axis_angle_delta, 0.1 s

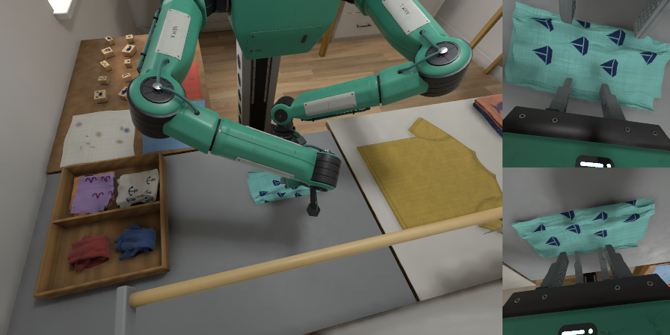R 518 -52 83, -42 0 -91, 0 -100 0, 60. L 440 -51 23, 42 0 -91, 1 -100 1, 45. Base. Camera 826 -283 719, -50 15 -85, 24 97 3

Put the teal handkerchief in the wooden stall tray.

right position: 0.0 0.0 0.0
left position: 0.0 -0.1 -0.9; rotation: -0.91 -0.04 -0.42 0.1
base: 0.0 0.0 0.0
